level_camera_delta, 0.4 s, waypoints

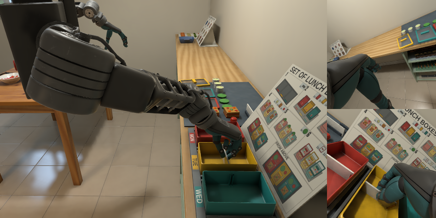R 179 445 578, 7 100 0, 100 -7 -1, 0, tips 15 40 125, 23 55 125, 7 54 126, -10 43 56. L -275 258 1331, 0 100 0, -87 0 -49, 96, tips 15 12 123, 21 -106 124, 4 -106 125, -13 -107 122. Base. Camera 495, -1 44 90, 100 3 0

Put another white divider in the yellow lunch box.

R501498500500500500512t500492500i500506500m500507500r500499502 L500500500 B500500500
